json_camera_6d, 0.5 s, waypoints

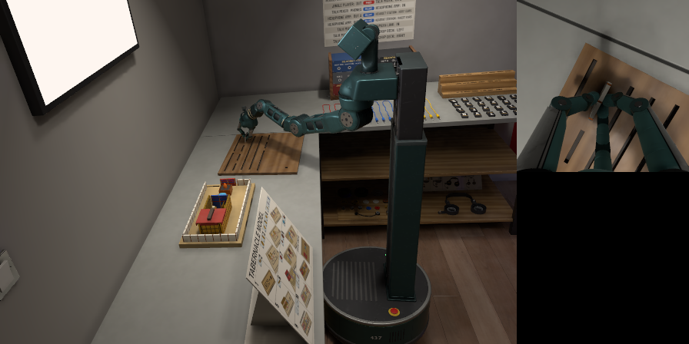R -60 -196 2337, -9 64 76, 97 22 -7, 4, tips 0 -14 152, 6 4 149, -8 5 152. Base. Camera 992, -11 -87 -48
{"arm": {"position": [-0.060, -0.196, 2.337], "rotation": [0.211, -0.733, 0.646, 0.974, 0.216, -0.073], "gripper": 0.004, "thumb": [0.000, -0.014, 0.152], "index": [0.006, 0.004, 0.149], "middle": [-0.008, 0.005, 0.152]}, "base": [0.000, 0.000, 0.000]}

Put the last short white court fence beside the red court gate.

{"arm": {"position": [-0.060, -0.200, 2.335], "rotation": [0.212, -0.734, 0.645, 0.973, 0.218, -0.072], "gripper": 0.000, "thumb": [0.000, -0.006, 0.148], "index": [0.002, 0.001, 0.147], "middle": [0.003, -0.001, 0.146]}, "base": [0.000, 0.000, 0.000]}
